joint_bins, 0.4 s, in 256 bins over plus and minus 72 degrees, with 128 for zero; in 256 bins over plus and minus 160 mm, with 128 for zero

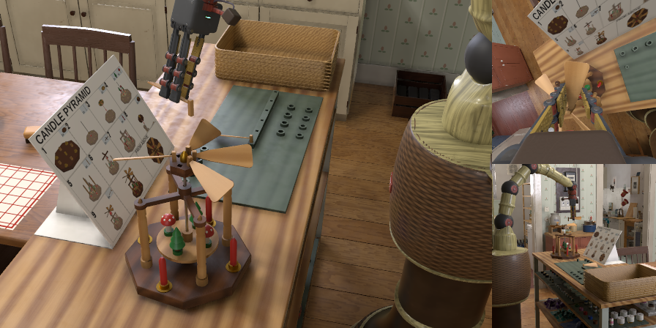R joints -21 14 21 78 19 51 32, 662 314 362, 18 34 -92, -34 -86 -38, 31. Torso joints 310. Base. Camera 308 1301 907, 17 -80 -57, -97 -22 2

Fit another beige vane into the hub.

120 134 129 125 124 119 144 0 128 128 128 128
